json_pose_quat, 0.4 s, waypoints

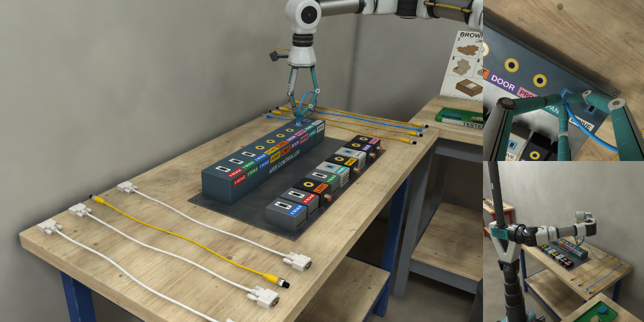R 573 -346 118, 1 0 -100, -43 -90 0, 6, tips 0 -9 200, 9 5 200, -8 5 199. Base. Camera 534 947 532, 15 -90 -41, -99 -17 0
{"arm": {"position": [0.573, -0.346, 0.118], "rotation": [0.000, -0.976, 0.220, -0.003], "gripper": 0.006, "thumb": [0.000, -0.009, 0.200], "index": [0.009, 0.005, 0.200], "middle": [-0.008, 0.005, 0.199]}, "base": [0.000, 0.000, 0.000]}

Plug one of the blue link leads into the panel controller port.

{"arm": {"position": [0.573, -0.346, 0.097], "rotation": [-0.001, -0.976, 0.220, -0.002], "index": [0.008, 0.005, 0.200], "middle": [-0.008, 0.005, 0.200]}}
